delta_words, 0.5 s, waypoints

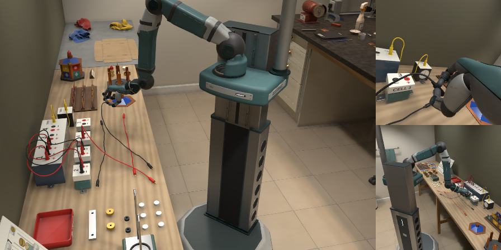R -372 813 1574, -48 87 -11, -75 -34 58, 0, tips 18 36 106, 18 57 108, 6 45 62. Base. Camera 947, 1 50 86, 100 -1 0

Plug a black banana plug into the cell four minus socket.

R left 31 up 9 near 58 tipnear 18 cw 4 tipleft 10 close 1t500509496i502490494m500499500 B500500500
